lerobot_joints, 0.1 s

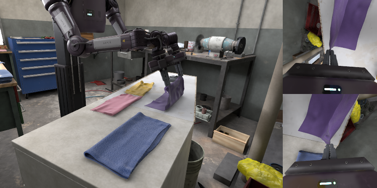R joints 33 4 -18 72 -35 -79 -69, 659 -110 933, 40 0 -92, 80 50 34, 2. L joints 30 1 -16 74 -20 -80 -54, 659 114 932, 40 0 -92, -92 0 -40, 3. Torso joints 816. Base. Camera 906 -868 1160, -42 84 -34, 89 46 4
{"right_j1.pos": 33.3, "right_j2.pos": 4.0, "right_j3.pos": -17.8, "right_j4.pos": 72.4, "right_j5.pos": -34.8, "right_j6.pos": -78.5, "right_j7.pos": -68.7, "right_grip.pos": 1, "left_j1.pos": 30.4, "left_j2.pos": 1.4, "left_j3.pos": -15.5, "left_j4.pos": 74.4, "left_j5.pos": -20.5, "left_j6.pos": -80.0, "left_j7.pos": -54.4, "left_grip.pos": 2, "t1.pos": 815.6, "forward.pos": 0.0, "left.pos": 0.0, "turn_left.pos": 0.0}

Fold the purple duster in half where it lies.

{"right_j1.pos": 34.2, "right_j2.pos": 4.2, "right_j3.pos": -18.3, "right_j4.pos": 70.4, "right_j5.pos": -34.3, "right_j6.pos": -77.3, "right_j7.pos": -68.9, "right_grip.pos": 3, "left_j1.pos": 31.3, "left_j2.pos": 1.6, "left_j3.pos": -16.1, "left_j4.pos": 72.7, "left_j5.pos": -20.2, "left_j6.pos": -79.2, "left_j7.pos": -54.4, "left_grip.pos": 3, "t1.pos": 815.6, "forward.pos": 0.1, "left.pos": 0.0, "turn_left.pos": 0.0}
